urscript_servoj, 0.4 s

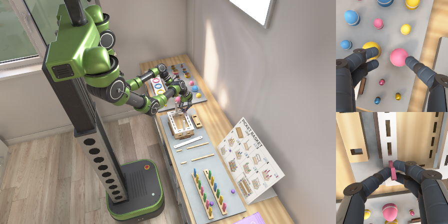R joints -43 31 49 153 58 49, 531 146 880, -13 -6 -99, -99 -3 13, 1, tips 0 -9 145, 12 10 146, -12 9 146. L joints 27 0 92 40 -82 57, 530 367 904, 45 18 -87, 16 -98 -12, 43, tips 0 31 145, 12 -30 146, -12 -29 146. Torso joints 769. Base. Camera 178 -983 2070, 13 69 -71, 96 -26 -7
servoj([-0.7454, 0.5339, 0.8633, 2.6760, 1.0180, 0.8604]) # right
rq_move(253) # right
set_thumb([0.000, -0.009, 0.145]) # right
set_index([0.012, 0.010, 0.146]) # right
set_middle([-0.012, 0.009, 0.146]) # right
servoj([0.4759, -0.0068, 1.6115, 0.7024, -1.4232, 1.0029]) # left
rq_move(167) # left
set_thumb([0.000, 0.031, 0.145]) # left
set_index([0.012, -0.030, 0.146]) # left
set_middle([-0.012, -0.029, 0.146]) # left
set_torso([0.769])
set_base([0.000, 0.000, 0.0000])

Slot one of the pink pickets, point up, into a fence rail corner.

servoj([-0.7450, 0.5380, 0.8350, 2.6690, 0.9952, 0.8732]) # right
rq_move(255) # right
set_thumb([0.000, 0.001, 0.141]) # right
set_index([0.012, 0.002, 0.142]) # right
set_middle([-0.012, -0.001, 0.143]) # right
set_base([0.000, 0.000, 0.0003])
